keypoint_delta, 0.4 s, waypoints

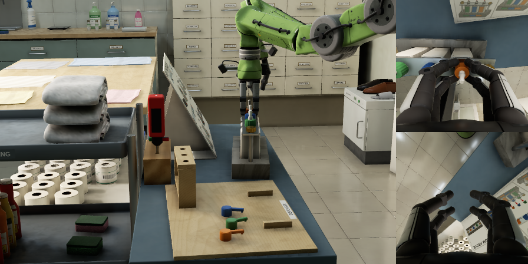R 180 350 1899, 0 100 0, -70 0 -72, 30, tips 19 -23 146, 18 23 147, -18 23 147, -18 -23 147. L 145 374 1662, 0 100 0, 8 0 100, 9, tips 19 11 147, 18 -13 146, -18 -13 147, -18 13 147. Base. Camera 519, 0 26 97, 100 1 0

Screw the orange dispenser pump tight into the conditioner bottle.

R500500500503500503497500497t500500500i500500500m500500500r500500500 L500500500499500493500500507t500500500i500506500m500501500r500499500 B500500500
